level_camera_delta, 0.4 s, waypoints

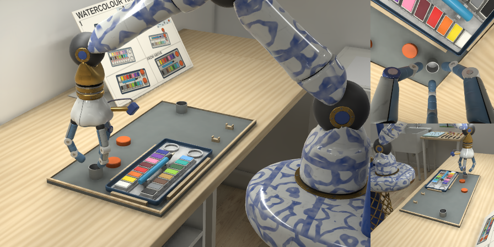R -203 655 1229, 0 100 1, -44 1 -90, 43, tips 0 -30 146, 26 15 146, -25 14 146. Base. Camera 716, 0 42 91, 100 0 0

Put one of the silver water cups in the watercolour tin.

R500524499500500500501t500500500i500500500m500500500 B500500500
